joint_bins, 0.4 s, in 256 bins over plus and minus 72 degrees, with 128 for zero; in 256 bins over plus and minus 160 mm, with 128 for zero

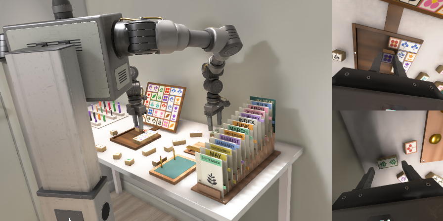R joints 79 47 -121 80 -50 -1 60, 501 -437 856, 0 0 -100, -90 43 0, 76. L joints 70 -9 -103 63 -72 -13 -49, 480 -39 864, 0 0 -100, -51 -86 0, 30. Torso joints 873. Base. Camera -890 -581 1452, 91 25 -33, 23 -97 -11

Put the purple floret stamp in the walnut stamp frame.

126 127 128 126 130 128 127 176 126 127 127 125 130 128 126 51 128 128 128 128
